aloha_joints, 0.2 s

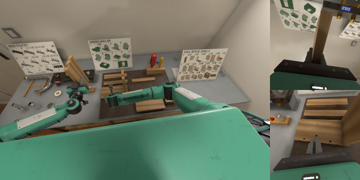R joints 49 6 -95 93 7 -76 -96, 519 130 75, 64 17 -75, 25 -97 -1, 6. L joints 30 65 -70 126 -45 -62 104, 563 298 279, 100 -1 -4, 1 100 1, 18. Torso joints 845. Base. Head -9 58. Camera 123 -8 761, 52 -8 -85, -15 -99 0
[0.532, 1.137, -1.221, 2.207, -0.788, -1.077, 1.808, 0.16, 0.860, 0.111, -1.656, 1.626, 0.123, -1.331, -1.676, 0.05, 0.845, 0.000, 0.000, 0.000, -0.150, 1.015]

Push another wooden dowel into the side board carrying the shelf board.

[0.532, 1.137, -1.221, 2.208, -0.790, -1.078, 1.809, 0.00, 0.861, 0.110, -1.655, 1.620, 0.124, -1.327, -1.678, 0.00, 0.845, 0.000, 0.000, 0.000, -0.149, 1.015]
